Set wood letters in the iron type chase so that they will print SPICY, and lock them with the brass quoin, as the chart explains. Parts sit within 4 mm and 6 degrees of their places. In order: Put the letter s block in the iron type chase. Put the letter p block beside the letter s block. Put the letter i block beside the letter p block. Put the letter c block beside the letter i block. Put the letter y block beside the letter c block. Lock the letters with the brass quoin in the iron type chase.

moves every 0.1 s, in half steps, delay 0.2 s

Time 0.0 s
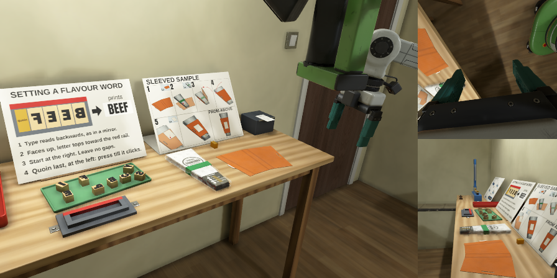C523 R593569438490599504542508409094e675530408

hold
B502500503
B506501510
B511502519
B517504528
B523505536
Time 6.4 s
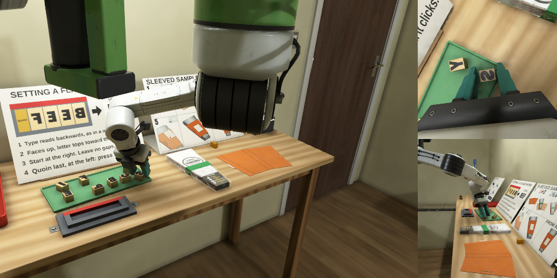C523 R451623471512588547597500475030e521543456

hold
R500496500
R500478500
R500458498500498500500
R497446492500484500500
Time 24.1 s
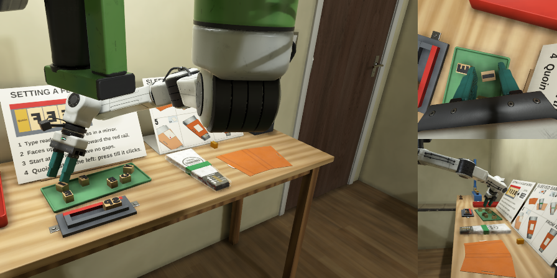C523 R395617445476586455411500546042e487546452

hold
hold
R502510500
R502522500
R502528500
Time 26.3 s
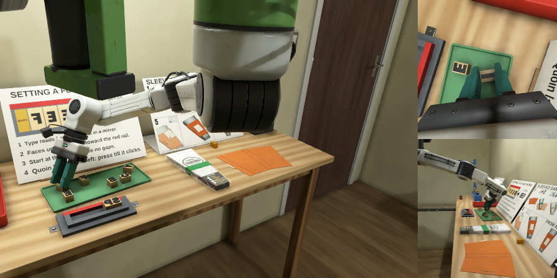C523 R396621445477586455411501546029e486548452

R529444477500512500500
R554462456500522500500
R573478444500530500500
R580486439500532500500e605464513
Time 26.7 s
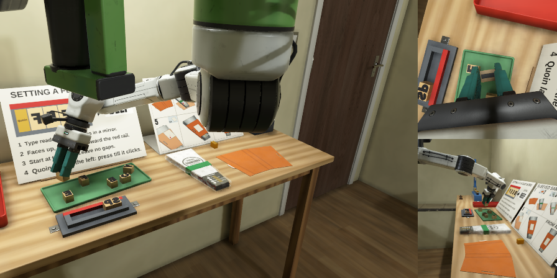C523 R402611440473587458416500554029e498541456

R582496439498532500500e592460507
R582504439498532500500e587466500
R577514443498530500500e573472497
R569522448500528500500
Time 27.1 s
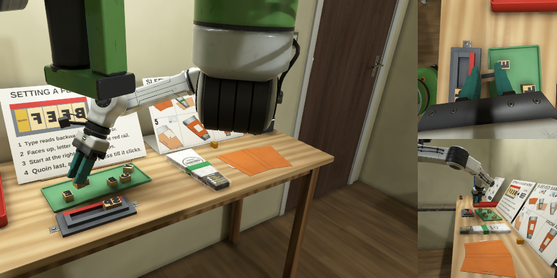C523 R419610427463587466431500573029e518533457

R551532462500520500500
R526532481
R509528495498502500500
R500514498
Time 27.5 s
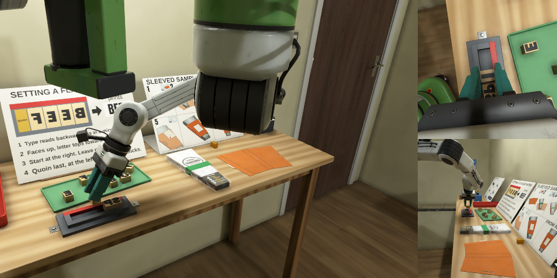C523 R430615419458586471443499582029e526530457

hold
hold
hold
R502502502
R502506502
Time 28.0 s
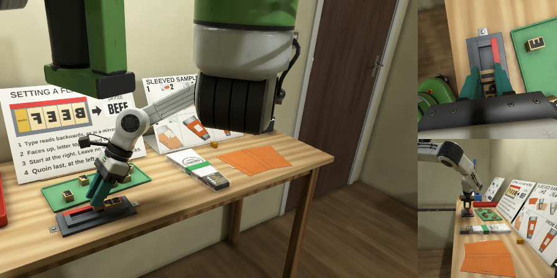C523 R430617419458586471443500582029e526531457

R504510502
R504510502
R504510502
R502510500
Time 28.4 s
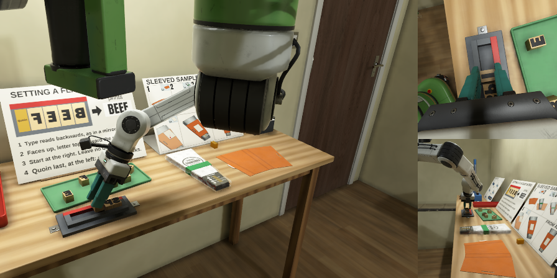C523 R430619420458586471443500582029e527533456

R502510500
R504510502
R504508502
R504504502
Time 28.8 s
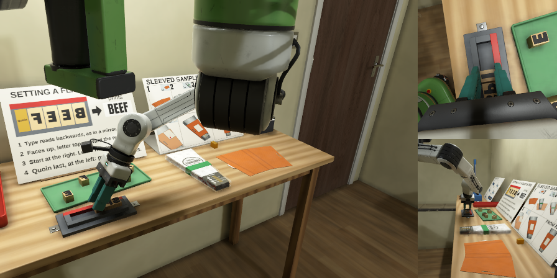C523 R431621420458586471443500582029e527534456

R504500502
hold
hold
R502502500500500498511
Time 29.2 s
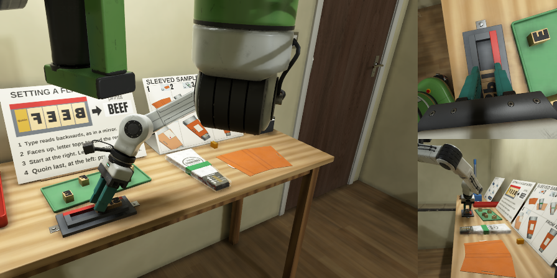C523 R431622420458586471443500582029e528535456

hold
hold
hold
hold
R500498500
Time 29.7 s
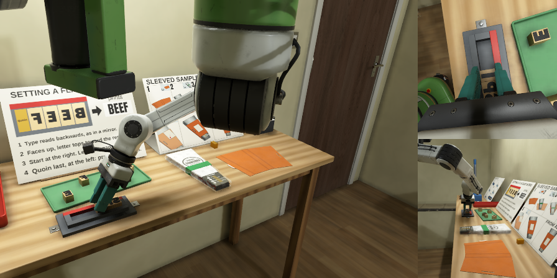C523 R432622420459586471443500582039e528535456

R500492500
R500474500
R499460506500506500500
R501456526500526500500
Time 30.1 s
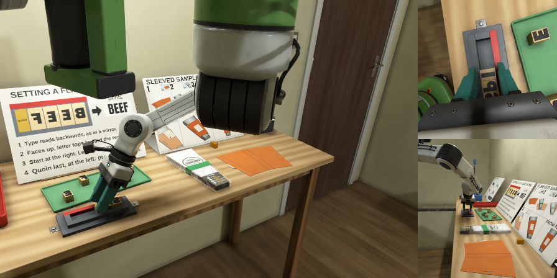C523 R432620420459586471443500582040e528533456

R504462549502546500500
R504474563502558500500
R506486569500564500500
R507494571500568500500
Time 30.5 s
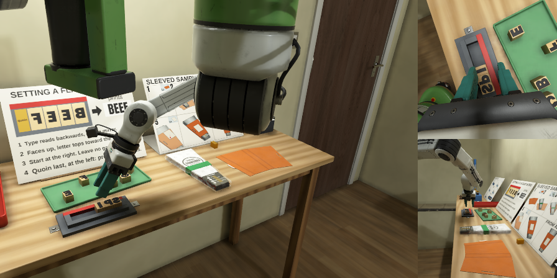C523 R432612429453587485469500595040e530521456

R509496574500568498500
R509498574500568498500
R511502574500568498500
R511506572500568498500
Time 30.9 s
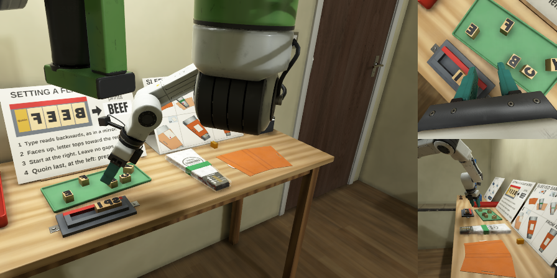C523 R434611445452587509517500599040e532518455

R512510570500568498500
R514514566500564500500
R513518558500558500500
R509522541500542498500
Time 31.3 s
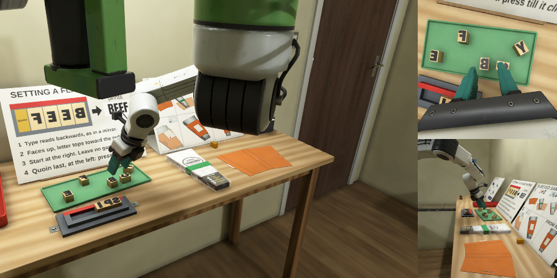C523 R436613460461587530561500579040e533527455

R505522525500526498500
R503514510
hold
R500500500500500500500
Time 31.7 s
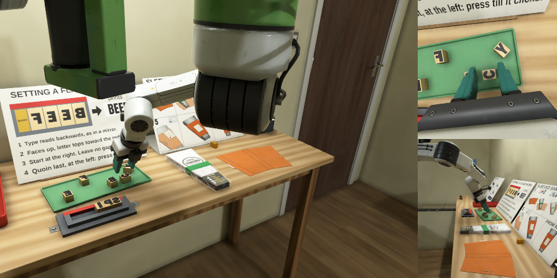C523 R438617466469588537577500564040e531532456

hold
R500500500
R500506498
R500510498
R500512500
R502510500
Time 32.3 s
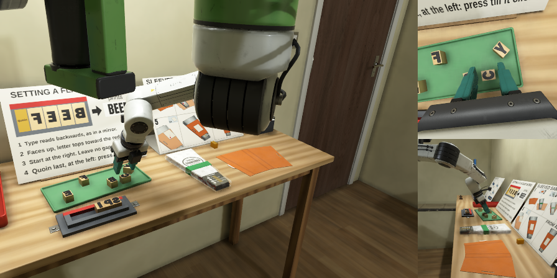C523 R438619466469588537577500564040e531533455

R502510500500502500500
R500510500
R500512500
R500512500
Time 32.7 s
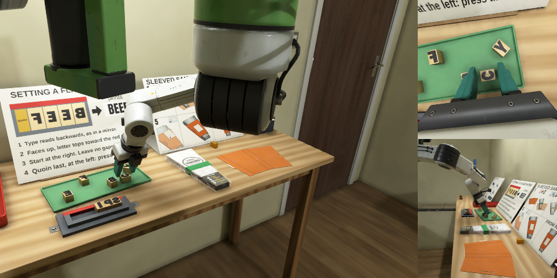C523 R438621466470588537577500563040e530535455

R500510500
R500506500
hold
hold
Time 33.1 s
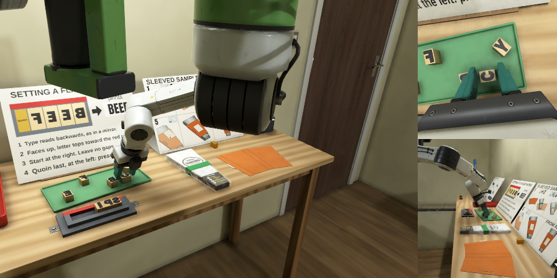C523 R438623466470588537577500563040e530537455

R500500498500500500480
hold
hold
hold
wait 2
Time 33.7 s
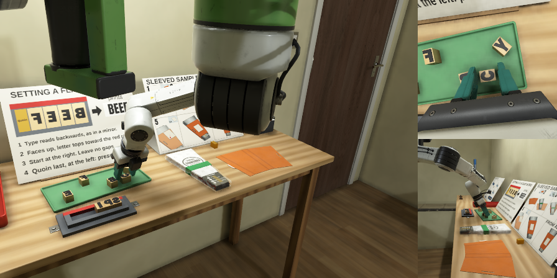C523 R438623466470588537577500563032e530537455

R500496500
R500478500e502480502
R500458498500498500500e502466502
R496444483500484500500e510450503
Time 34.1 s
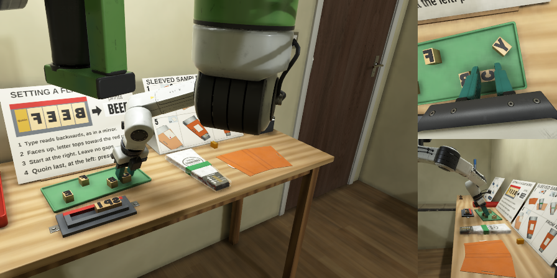C523 R438622466469588537577500563029e530535455

R488440464500468500500
R481454443500450500500
R477474427500436500500
R476490416498430500500
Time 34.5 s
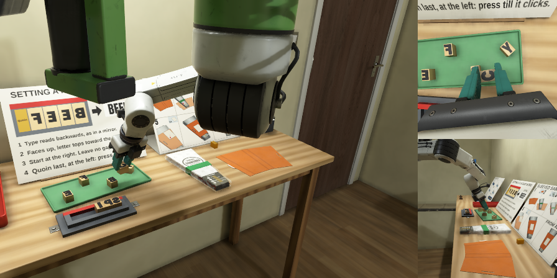C523 R436610459462588530562499579029e532525456

R476492414498428500500
R476496414498426500500e479470504
R480500415498426500500e471476505
R480504415500428502500
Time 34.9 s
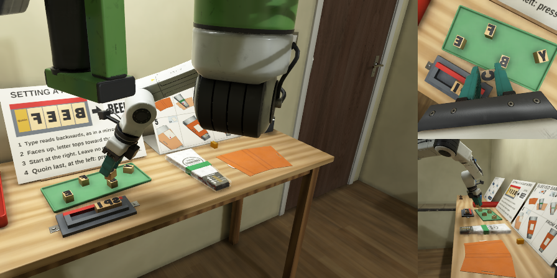C523 R431609441453588507514500599029e529519456

R480510415500428502500
R482516415498430500500
R485520424498434500500
R490532448500454500500
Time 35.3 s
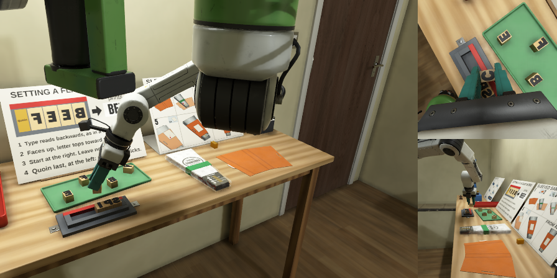C523 R427611423456588482463500593029e522520457

R495538473500476500500
R499528490
hold
hold
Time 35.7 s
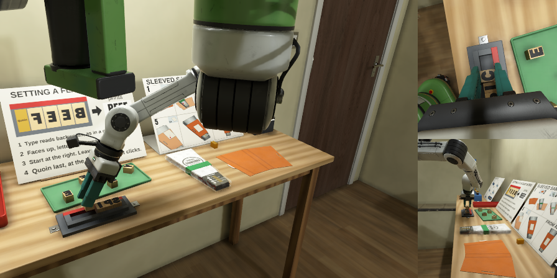C523 R425617416461588472443500582029e518529458

hold
R502502502
R502506502
R502508502
R502510502
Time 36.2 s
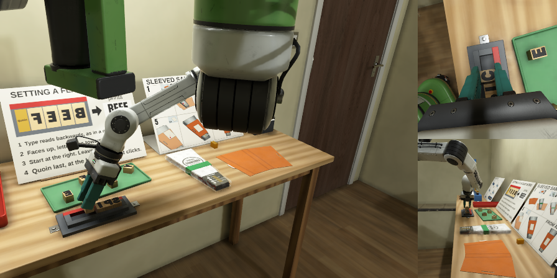C523 R425618416461588473443500582029e518529458

R504510502
R504510500
R504510500
R504510502
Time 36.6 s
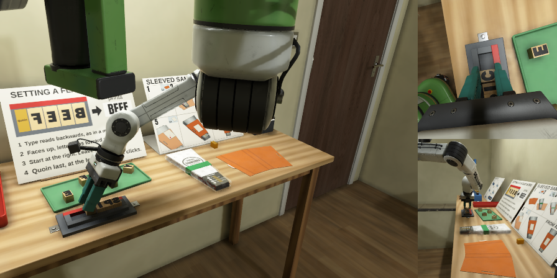C523 R426620417461588473443500582029e518531457

R504506502
R504502502
hold
R502500502
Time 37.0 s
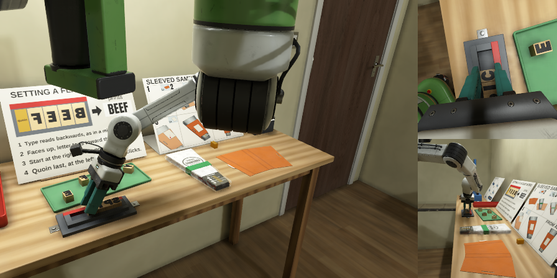C523 R427622417461588473443500582029e519532457

hold
hold
R502500500502500500513
hold
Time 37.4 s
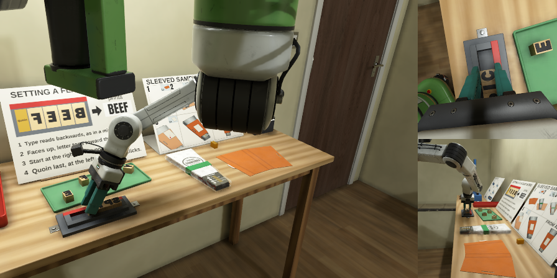C523 R427622417461588472443500582029e519532457

R502500500500500500500
hold
hold
hold
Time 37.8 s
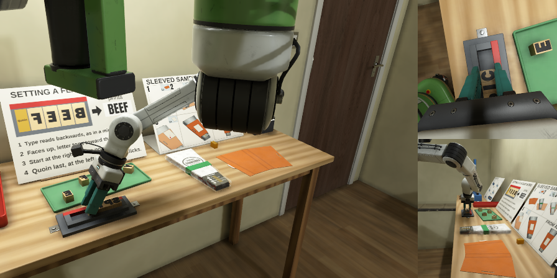C523 R427622417460588473443500582035e520532457

R500490500
R500474500
R501458512508500503500
R501452538521498511500
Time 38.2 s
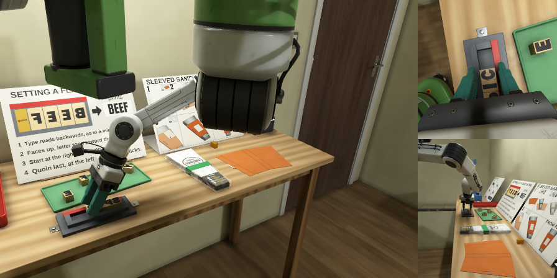C523 R427621417460588473443500582042e520530457

R504458567537496515500
R507470588551492514500
R509480592558488507500
R511488590559482497500
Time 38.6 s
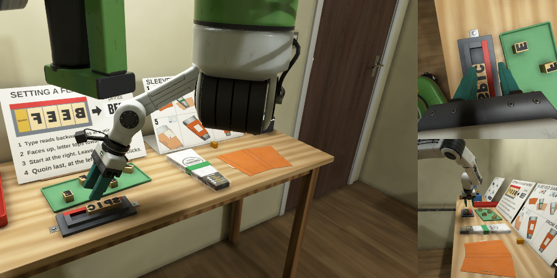C523 R428612427454588489442480579042e522516457

R512492586558478487500
R512494580555476478500
R513498576550476472500
R515502576547476463500e452482498
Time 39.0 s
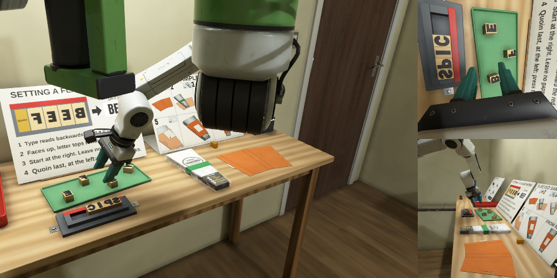C523 R430609446456588520431453555042e517506456

R517506579542476455500e456502501
R520514581533480448500e448510500
R522520581523486444500e434506496
R522522581515492443500e438522498
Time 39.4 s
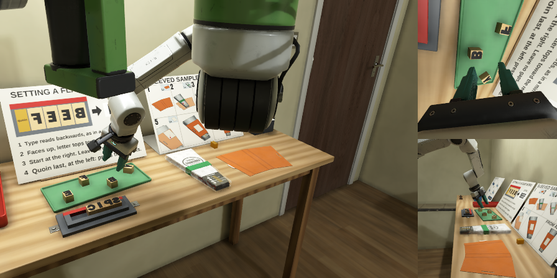C523 R433610463475587542411462527042e506505455

R520522569508496453500e455540503
R515528544500498468500e469540502
R507524523498500482500e480530502
R503512508e490516501
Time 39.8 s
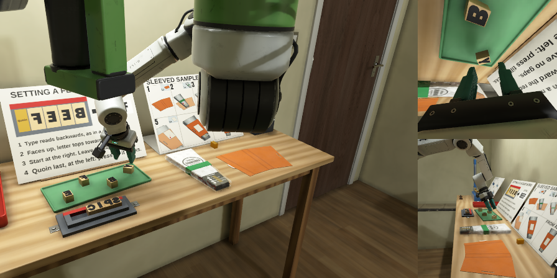C523 R438615479505587549402495519042e497511456

Re496502500
hold
hold
R500512498
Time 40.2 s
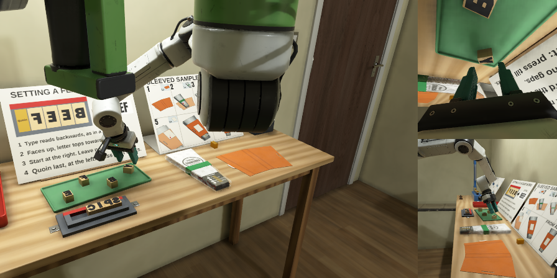C523 R438617481510587549402500519042e495513456

R500524498502502500500
R500528498
R500522498
R500514498
